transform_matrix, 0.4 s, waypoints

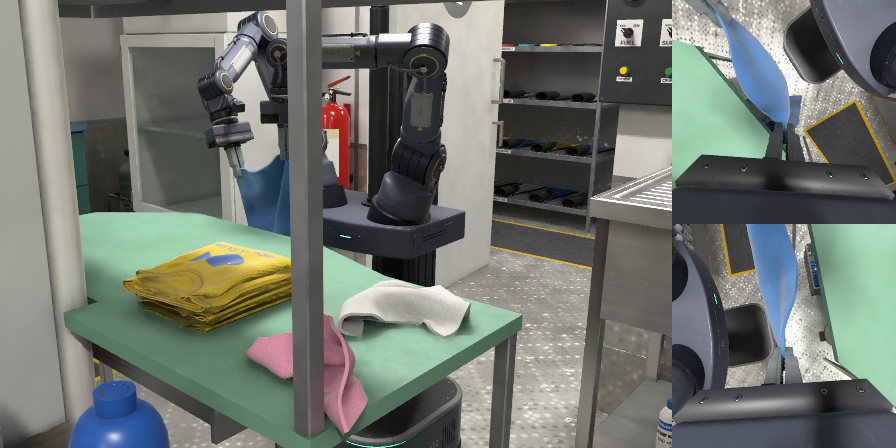R 368 -126 952, 1 37 -93, 99 -11 -4, 3. L 382 56 1018, 0 0 -100, -76 65 0, 4. Base. Camera 1480 1181 1267, -72 -64 -26, -66 75 0
right matrix: 0.117 0.993 0.006 0.368 0.924 -0.111 0.366 -0.126 0.365 -0.037 -0.930 0.952; gripper: 0.003
left matrix: -0.651 -0.759 0.000 0.382 -0.759 0.651 0.002 0.056 -0.002 0.001 -1.000 1.018; gripper: 0.004
base: 0.000 0.000 0.000

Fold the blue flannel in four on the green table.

right matrix: 0.067 0.998 0.004 0.373 0.973 -0.066 0.221 -0.121 0.220 -0.011 -0.975 0.976; gripper: 0.000
left matrix: -0.409 -0.913 -0.002 0.382 -0.913 0.409 0.002 0.068 -0.001 0.003 -1.000 1.016; gripper: 0.000
